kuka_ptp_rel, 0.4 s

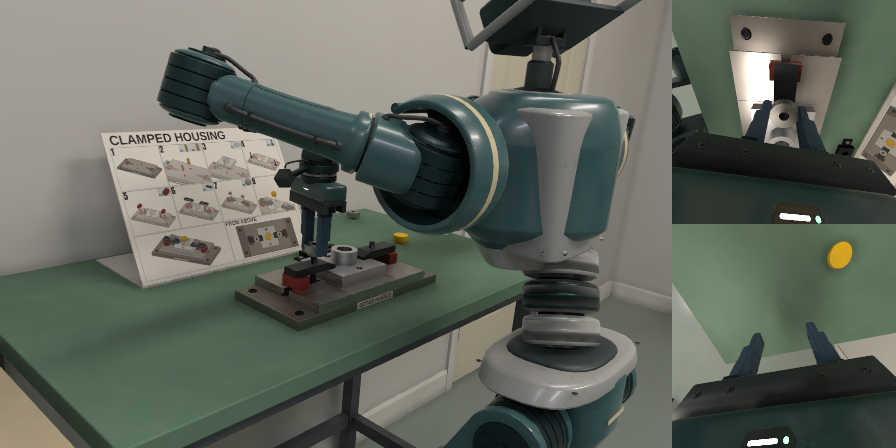R joints 106 83 -100 119 -86 93 -53, 359 -372 130, 0 0 -100, 100 0 0, 60. L joints 110 41 -110 127 -82 76 162, 342 131 103, 0 0 -100, 98 -17 0, 35. Torso joints 380. Base. Camera -401 874 431, 66 -71 -26, -72 -69 7

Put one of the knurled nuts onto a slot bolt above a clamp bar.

L: PTP_REL {A1 -1.25, A2 -0.25, A3 -0.86, A4 -0.06, A5 -1.74, A6 -0.91, A7 0.41}
L: GRIP(23.9)
